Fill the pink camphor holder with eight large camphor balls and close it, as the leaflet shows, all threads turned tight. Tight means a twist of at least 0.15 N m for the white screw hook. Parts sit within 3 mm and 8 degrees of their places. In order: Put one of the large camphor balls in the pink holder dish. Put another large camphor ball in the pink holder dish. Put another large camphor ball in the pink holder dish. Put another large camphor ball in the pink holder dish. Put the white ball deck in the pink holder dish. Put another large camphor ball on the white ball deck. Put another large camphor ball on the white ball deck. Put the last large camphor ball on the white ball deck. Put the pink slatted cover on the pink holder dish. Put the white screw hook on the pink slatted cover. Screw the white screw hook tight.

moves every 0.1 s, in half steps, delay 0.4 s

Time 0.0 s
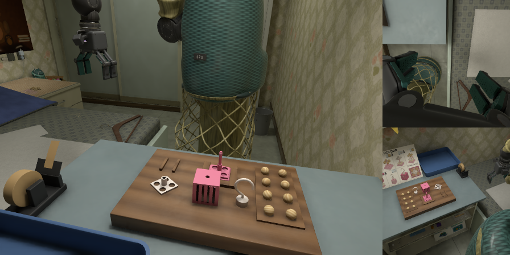C524 R417545456500600500412500548112e464391511

hold
B500500506
B500500521
R503500499 B500500538
B500500549
R503500497 B500500552
B500500546
B500500532
B500500514
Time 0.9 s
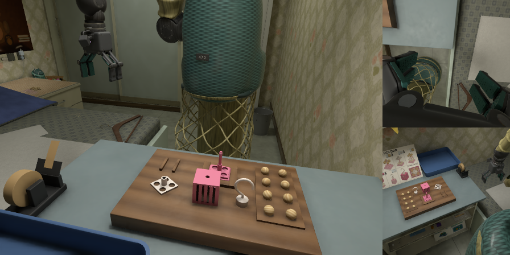C524 R426545447500600500409500541112e467391507

R497500503
hold
hold
hold
hold
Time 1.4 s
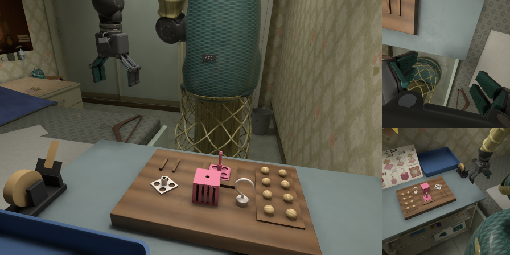C524 R441545435500600500404500530112e476391498

Re478496507
Re457494513
Re453494513
Re455496514
Re455498514
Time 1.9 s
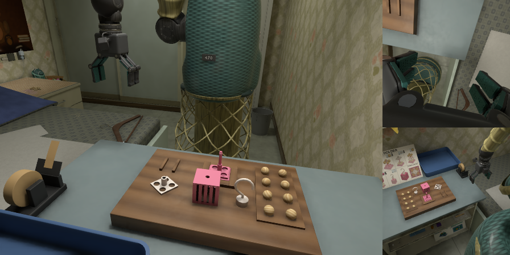C524 R440545435500600500404500530112e475391498

Re455498514
Re453500513
Re453500513
R503500499e454502511
Re454504511
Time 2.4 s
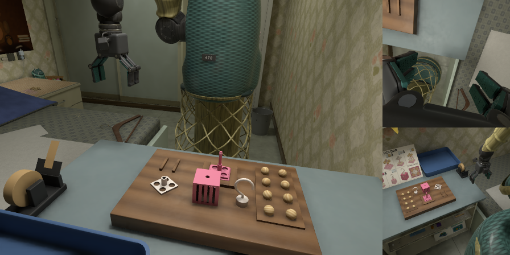C524 R440545435500600500405500530112e461390502

Re453504513
Re451506513
Re451506513
Re451508513
Re451510513
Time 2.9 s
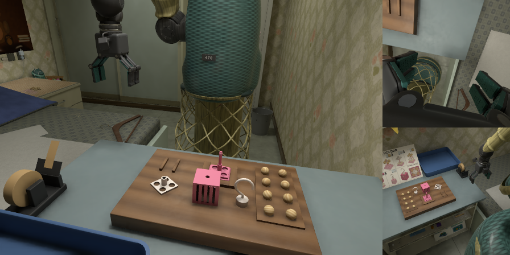C524 R440545435500600500405500530112e451390505

Re451512513
Re449512514
Re447514513
Re445516512
Re445518512
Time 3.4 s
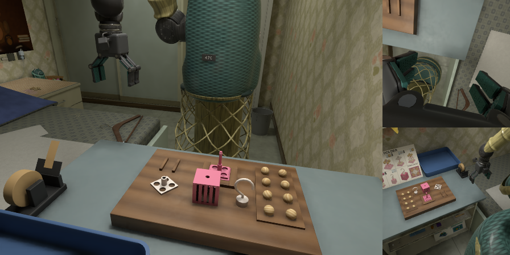C524 R440545435500600500405500530112e438392508

Re445522512
Re445524512
Re442526514
Re440528513
Re440532513
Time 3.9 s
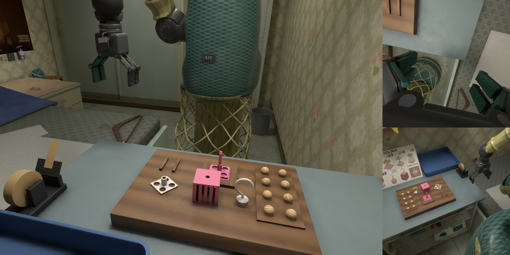C524 R440545435500600500405500530112e423396512

Re438536512
Re439538510
Re441540511
Re442544509
Re442546509
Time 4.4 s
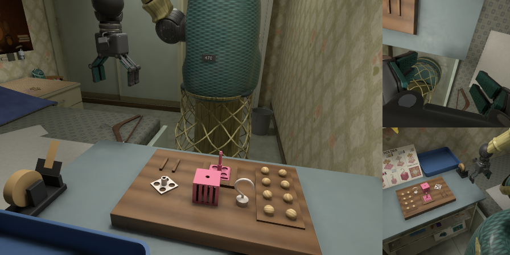C524 R440545435500600500405500530112e407404515

Re442548509
R502500501e444552508
Re447554507
Re449556507
Re449558506
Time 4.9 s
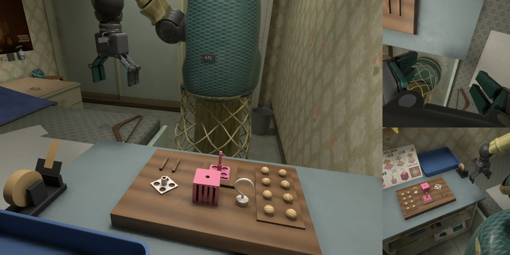C524 R440545435500600500405500530112e391415518

R501500498e452558504
Re456558504
Re459560503
Re461560503
R502500501e466558501
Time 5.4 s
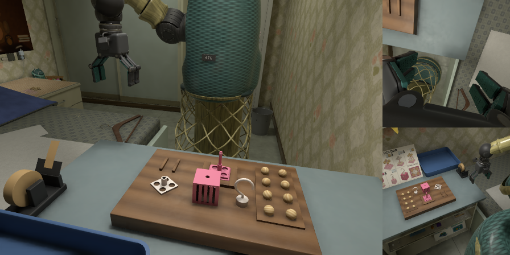C524 R440545435500600500405500530112e377430520

Re468560501
R503500499500500500460e473556497
R520502492500502500460e489530483
R541504485500506500460e514498460
R564508474500510500460e534480438
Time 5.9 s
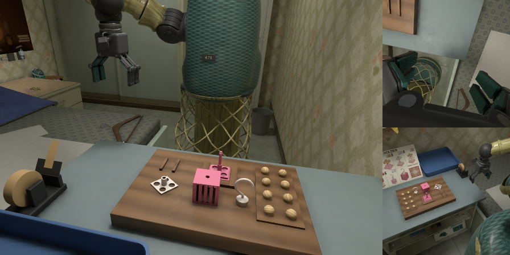C524 R440545435500600500405500530112e366446520

R582508465500512500462e549474420
R591512464500514500500e559476410
R594514463500514500500e563478410
R594514461499514497500e566482415
R597514460499514497500e570486414
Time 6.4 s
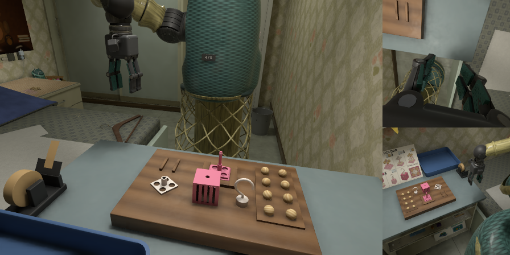C524 R451546431500600500406500535046e367451511

R594516461500514500500e571490419
R594518461500514500500e576494421
R594520463498514499500e576498427
R594518463499516497500e577500432
R592518462499516497500e578504434
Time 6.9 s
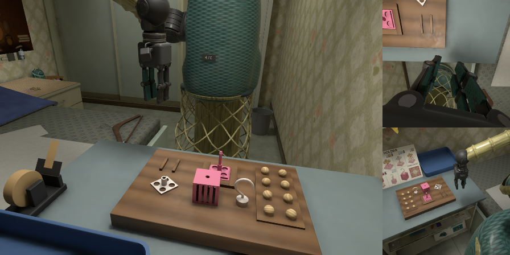C524 R477550420500600500412499548032e385446487

R592520460498514499500e579506437
R592522460498514499500e585510439
R592522462498514499500e585512445
R592522462498514499500e584514449
R594522461498516499500e586518449
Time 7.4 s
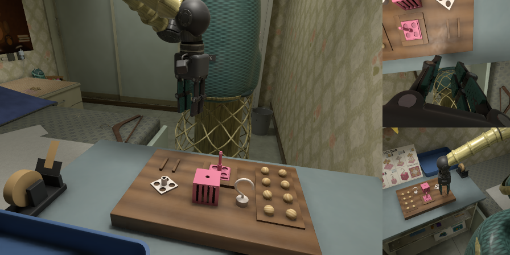C524 R502556409500600501420499560032e407445466

R592524462499516497500e585520456
R592526462499514497500e587524458
R590526462498514499500e588528461
R590526462498514499500e591528464
R590526462498514499500e589528470
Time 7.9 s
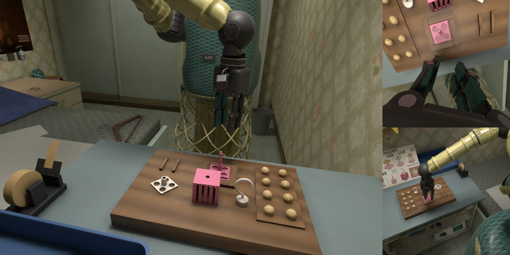C524 R531563398500600501430499571032e436450448

R590528462498516499500e586538471
R583526463498514499500e571550472
R570526469498512499500e561548477
R548520479498508499500e545530486
R531516485498506499500
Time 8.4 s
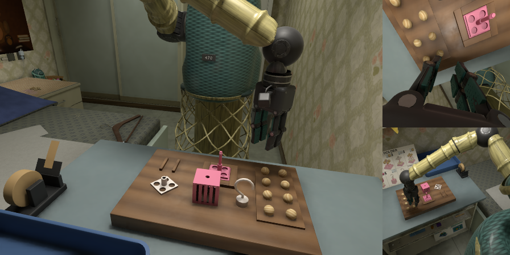C524 R553569389499600501439499579032e456457440

R513508492
hold
hold
hold
R493512502
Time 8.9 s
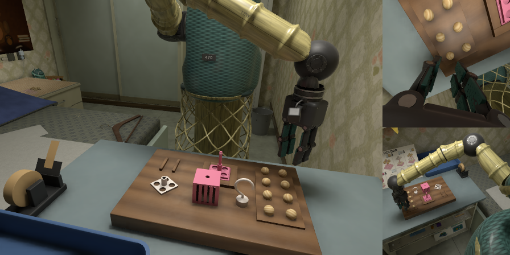C524 R568575382499600501446499584032e471467435

R488526504
R490538505
R495540502e498526493
R498532499
R498522499
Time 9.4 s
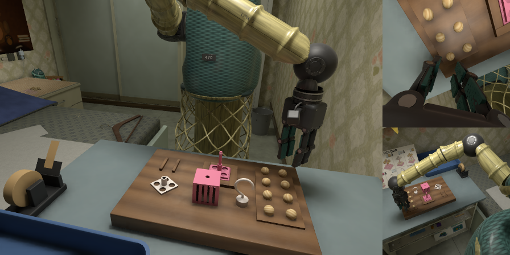C524 R567577383500600500446500584032e472467434

R500510500
hold
hold
hold
R501500503
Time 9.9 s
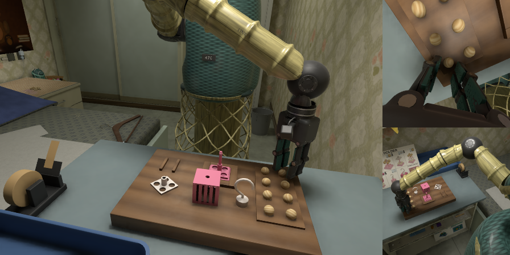C524 R566586383500600500446500584032e472472433

R501500503500500500484
hold
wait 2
R500496500
R496484499
R485470499
